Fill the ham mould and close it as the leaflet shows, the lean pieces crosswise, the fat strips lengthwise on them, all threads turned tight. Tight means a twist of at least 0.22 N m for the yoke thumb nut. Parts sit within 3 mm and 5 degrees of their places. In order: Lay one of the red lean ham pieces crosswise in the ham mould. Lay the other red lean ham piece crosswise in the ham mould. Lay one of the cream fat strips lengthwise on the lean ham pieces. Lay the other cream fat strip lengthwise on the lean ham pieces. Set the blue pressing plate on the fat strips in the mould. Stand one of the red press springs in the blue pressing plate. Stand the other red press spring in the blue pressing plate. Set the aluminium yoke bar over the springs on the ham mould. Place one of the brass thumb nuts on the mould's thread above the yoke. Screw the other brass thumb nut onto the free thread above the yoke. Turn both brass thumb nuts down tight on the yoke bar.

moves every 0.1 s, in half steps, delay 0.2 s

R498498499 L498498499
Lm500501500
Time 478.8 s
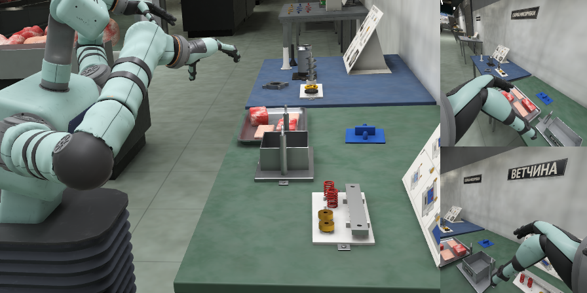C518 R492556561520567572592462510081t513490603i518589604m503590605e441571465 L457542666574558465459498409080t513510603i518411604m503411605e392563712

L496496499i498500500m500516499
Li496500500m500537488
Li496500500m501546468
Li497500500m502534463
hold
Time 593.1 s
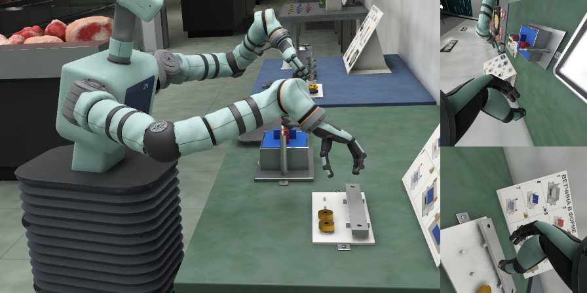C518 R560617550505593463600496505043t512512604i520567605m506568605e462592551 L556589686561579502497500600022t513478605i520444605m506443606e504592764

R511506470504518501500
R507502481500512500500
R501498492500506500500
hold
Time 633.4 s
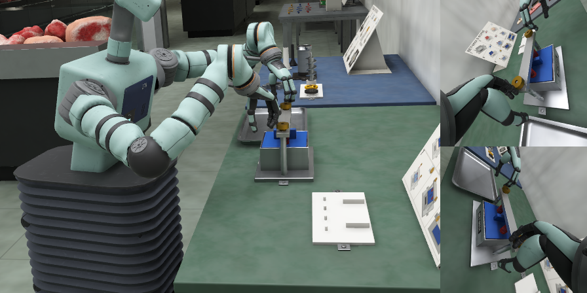C518 R520601600501600500580499560036t513513605i520564605m505558604e455599546 L538602662500600500440500580039t513487605i520435606m506435605e513585750

R539500470m500510502 L465496457i501499499
R533498452m499504501e509506510 L449496460i502501499
R519496449m498500500 L441494470
R496494454m499497500 L439494492i501507500
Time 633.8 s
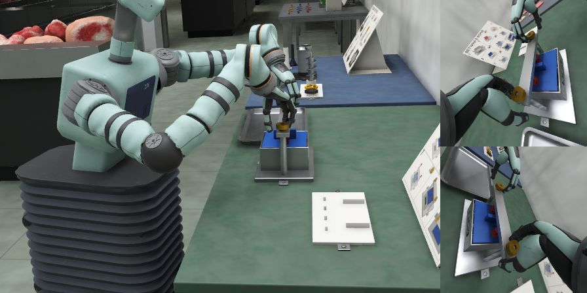C518 R530602599500600500580500560044t513513605i521568605m507570606e460599550 L537603654500600500439500580044t513487605i519428605m505432605e517585742

R473494464i499495500m499496499 L446494518i500502500m501509499
R450496492i500496501m500496500 L481496553m501507499e482506542
R436498523i500498501 L522498572i500499500m500502500
R455498554i501500500m500499500 L559500554m499500500
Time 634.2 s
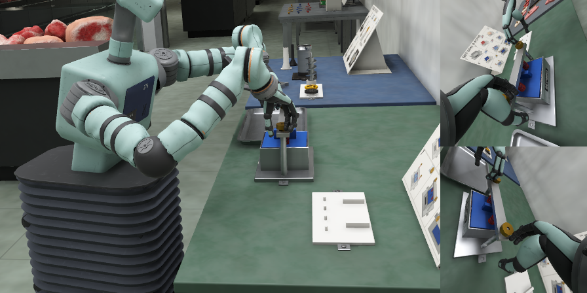C518 R527602590501600500580499560041t513513605i519565605m505567605e457599548 L526602654501600500440501580039t513487605i520435605m505435605e517583742

R488498572i500501500 L580504521m499498501
R519502558e541504532 L557502485
R538502529i500501500m501506501 L523500462m500499500
R541498494m500504501 L489496455
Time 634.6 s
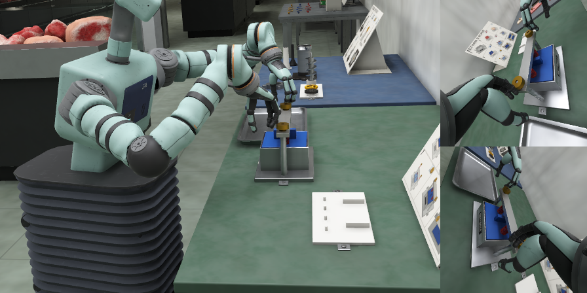C518 R520602601501600500580499560039t513513605i520565606m505563605e455599546 L539602662500600500440500580039t513487605i520435605m505435605e513585750

R535496468m500504501 L462494458
R530496454m499500500 L447494459
R517494449 L435494463
R493494450m499498500 L434494488i502508501
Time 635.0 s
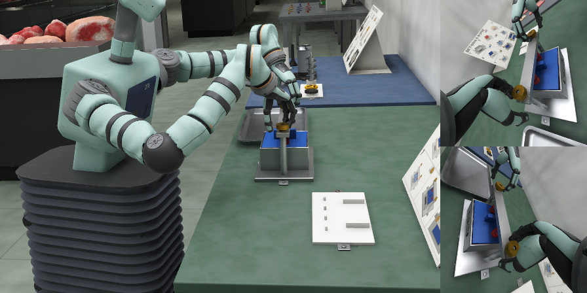C518 R530603599499600500580500560042t513513605i520566606m506568606e461599551 L538603654500600500439500579044t513487605i517427605m505434605e517585742

R471496464 L446494518i500503500m501509499
R449496494i500497500m500498500e469512480 L482496553i500501500e483508545
R438498524i500499500 L522498572m500501500
R456498554 L559500554
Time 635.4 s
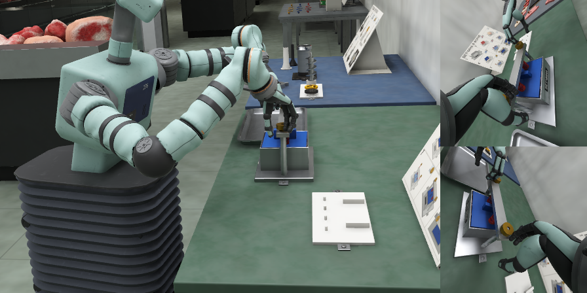C518 R527602590501600500580499560041t513513605i520566606m505566606e457599547 L526602654501600500440501580039t513487605i520435605m505435605e517583742

R485500569 L579504523
R498502551m501505500 L555502507m500499500
R501502522m501507501 L518500502
Rm500503500
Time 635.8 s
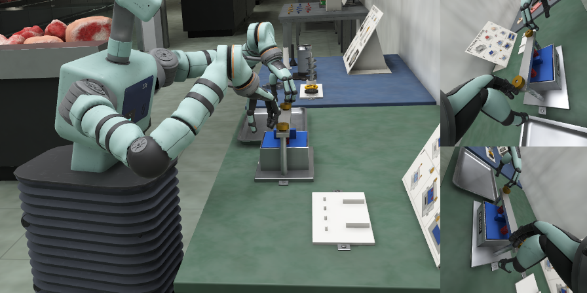C518 R519602600501600500580499560039t513513605i520565606m505563605e455599546 L539602663500600500440500580039t513487605i520435605m505435605e513585750

R494494500
Rm500499500
hold
R511498504 L502498488
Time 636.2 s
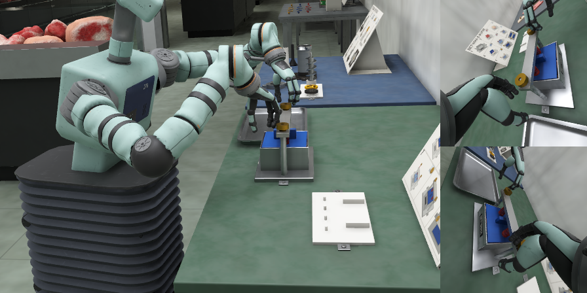C518 R519602602500600500580500560041t513513605i520565606m506567605e456599547 L540602663500600500440500580040t513487605i520435605m505434605e513586750

R528498510 L504496467
R537498503 L494496457
R539498480e520508520 L475498459i500499500
R534496459 L456498458
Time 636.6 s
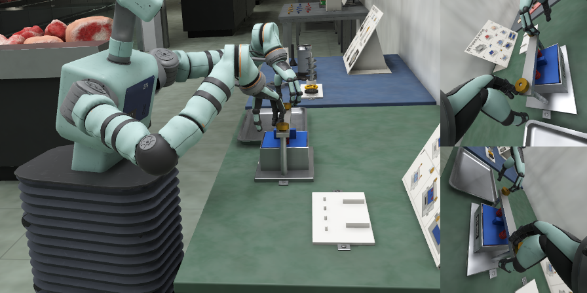C518 R524602603500600500580500560040t513513605i520565606m506565605e458599549 L540602659500600500440500580039t513487605i520436605m505434605e515586746

R526498448m498498500 L440496454i503497500
R504494444m499499500 L429492467i505504500
R479494454 L432492498i503506500m501506499
R458494480 L463496537i501502500m501507499e488506532
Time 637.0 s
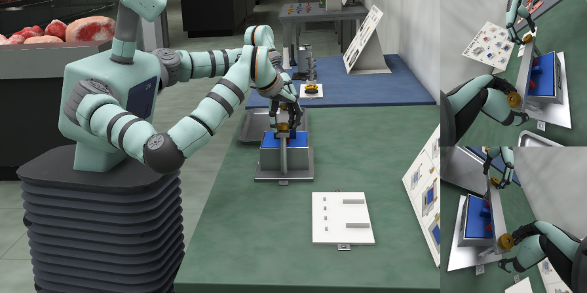C518 R532603595499600501580500560041t513513605i520567606m505566606e460599551 L534603651500600500439500579045t513487605i519431605m504428606e518584740

R441498510 L506500570i500501500m500502500e476514559
R447500540 L545500568
R471498566 L575502539
R503500567e535502528 L572502501m499498501
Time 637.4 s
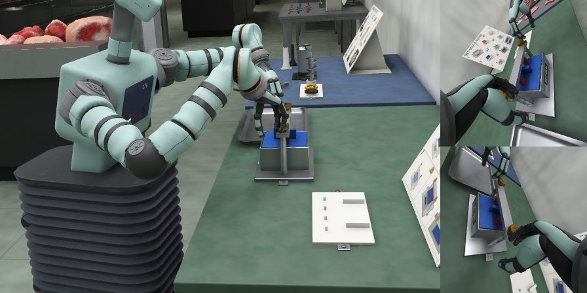C518 R521602592501600500580499560040t513513605i520565606m505565605e453599545 L528602660501600499440501580039t513487605i520434605m507436605e515584747

R530504545m501507501 L541500470m500499500
R543504512m501508501 L503498456
R539498480m501506501 L475496457
R531496473t500503500i500498500m499498500 L470494461t500499500i501499500m500501500
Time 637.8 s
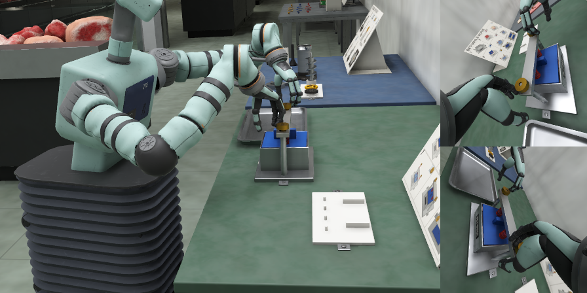C518 R524602603500600500580500560039t513513605i520565606m506563605e458599549 L540603659500600500440500580039t513487605i520435605m505434605e515586746

R521494491t501515498i499492499m499489498 L480494461t501489499i503504500m500505499
R507492505t502528492i499486497m499483495 L493492474t502477494i502516498m500511497
R502494507t503531488i499483495m499483494 Lt503466488i499520496m499516495
Rt500492501i500501500m500502501 L499498502t499506501i500498500m500498501
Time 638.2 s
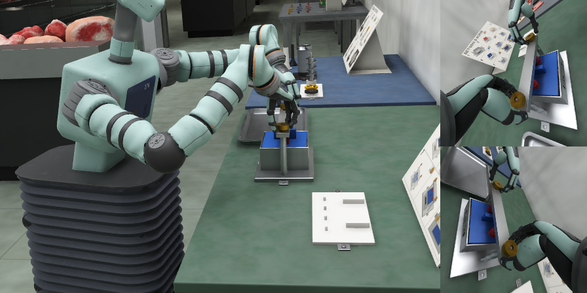C518 R531602600500600500580500560028t513521604i520562605m506562604e462598552 L538602651500600500440500580031t513481604i520437605m505437605e518585740

Rt500490502m500504502 Lt499509502
Rt501510498i499495499m500496499 Lt500491498i499505499m500504499
Rt503528491i499487497m499487496 Lt503473491i499514497m500513496
R497498501t504538483i498481495m499482493 Lt504463483i498520494m499518493
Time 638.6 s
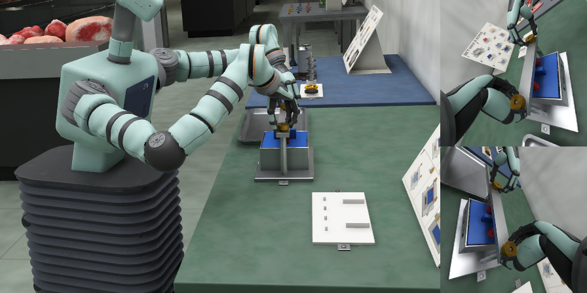C518 R531602601500600500580500560032t513517604i520562605m505562605e462598552 L538602651500600500440500580031t512482605i520438605m505438605e518585739

Rt504535484 Lt503471488i498516496m500513495
Rt505535483i498482494m500484493 Lt503470487i498517495m500514495
Ri498482494m500484494 Lt504470487m500515495
Lt504469486i498518495
hold
R499498502500512500500 L497496501500512500500t504468485m500516494
R499498502500532500500 L497496501500532500500t504467484i497518494
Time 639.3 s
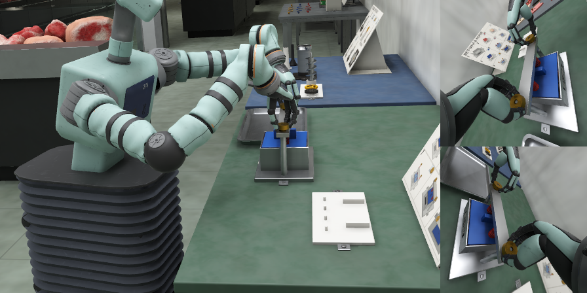C518 R531602601500600500580500560023t512523604i521558605m505558604e462598552 L538602651500600500440500580023t513477604i521441605m505442605e518585739

R499496502500550500500e500492496 L497496501500550500500t504466484i497519494m500516493e501532492
R499496502500562500500 L497498501500562500500
R500498500500564500500t509536482 L496496500500564500500
R498496499500560500500 L494496500500560500500t497467484i498521493
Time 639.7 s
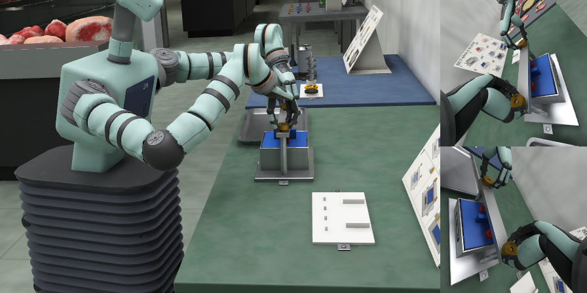C518 R531602601500600500591500542023t509522604i521558605m505558605e462597551 L538602651500600500459500591022t516476604i520440605m504442605e518589738

R499496497500546500500 L494496500500546500500
R499496497t513536483m499483493 L492496499t493468484
L492496499500508500500
Rt515536482
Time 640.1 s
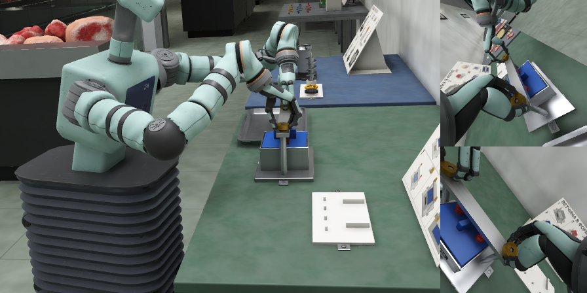C518 R531602601500600500600500501023t506522603i521556604m505558605e462590551 L539602651500600500499500600021t521475604i519439605m503443604e518592735

Lt492468484
hold
hold
Rt515536482i496482494 Lt492468484i497518494m501517493
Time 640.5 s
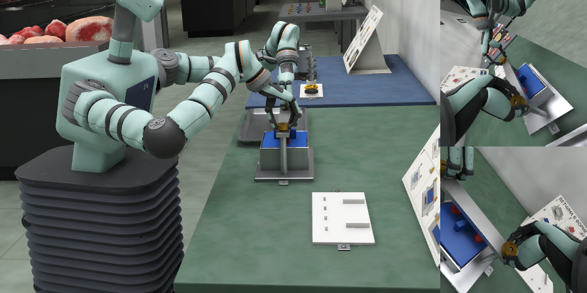C518 R531602601500600500600500499022t507523604i521557605m504557605e463590551 L538602651500600500502500600021t519475604i520441605m503442604e518592735

hold
hold
L501498503
Lt492468484
Rt515536482i496481493
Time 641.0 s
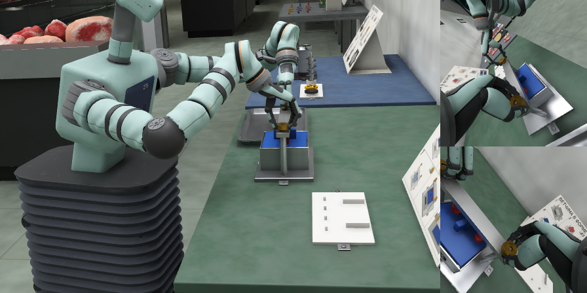C518 R531602601500600500600500500022t509523604i521558605m504557605e462590551 L538602651500600500502500600021t518476604i520441605m503442604e518592735

Lt491468484
hold
R499498502500516500500e508500507 L501496503500514500500
R499498504500538500500 L501496503500536500500t490468483
R499496504498548499500t515536481i496480493m501486494 L501498503500546500500
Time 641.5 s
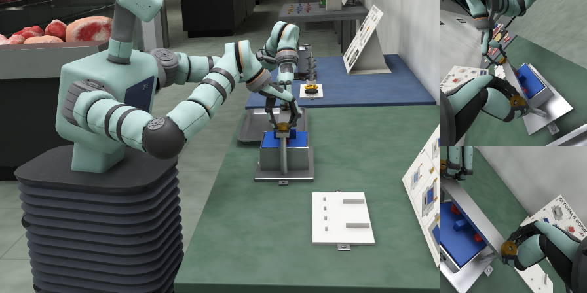C518 R531602600500600500600500500022t510523604i521558605m504557604e462590551 L538602651500600500502500600022t517476604i520441605m503442604e518592735

R499496502498544499500 L501498503501544498500
R500496500500532500500 L502496501501532498500
L502496501500516500500
Rt509536482m499483493
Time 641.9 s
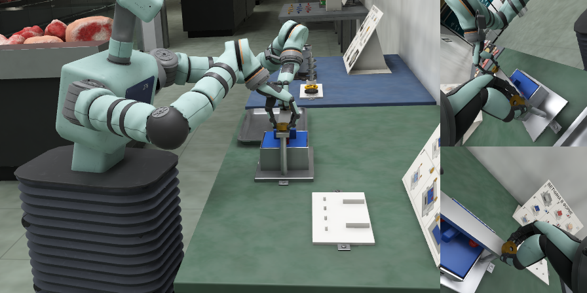C518 R531602601500600500596500471023t515522604i521558605m505558605e465584553 L538602651500600500529500596021t518475604i519442605m503441605e519592730

Rt497528487m499482492
Rt489512494i499487495m499485493 L504496501
Rt491500502m500488495 Lt499469484m501518493
Rt492498502i499489496m500489495
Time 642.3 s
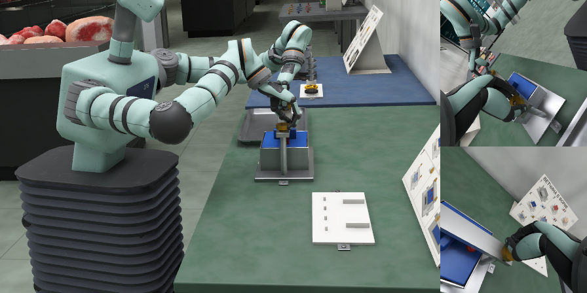C518 R532602601500600500593500464000t526551592i519553604m505554604e466583554 L538602651499600499535501594020t519474603i519442605m504440605e520592729

R492496499500500500500t494502501i498484495m500485494
Rt494501502i498485496
R496496500t494500502m500486495 L496496500500500500500
Rt494501501i498484495m499485494 Lt494470485
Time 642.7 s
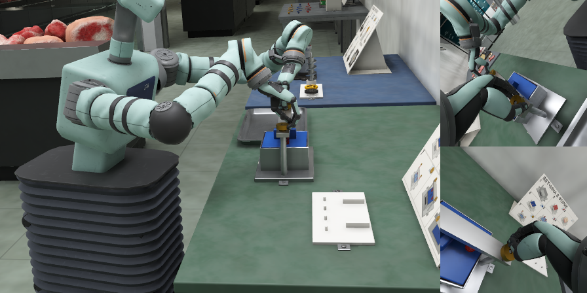C518 R532602601501600500593500464000t522551592i520554604m505554604e466583553 L538602651500600499536501593019t522474603i519442605m505441605e520592729

Rt494503500i498484494
Ri497484494m499485493
Rt495501500i497485494m500487494 Lt497481493i499510497m499511496
Rt493489505i499494497m501496497 Lt499497499i500502499m500502499
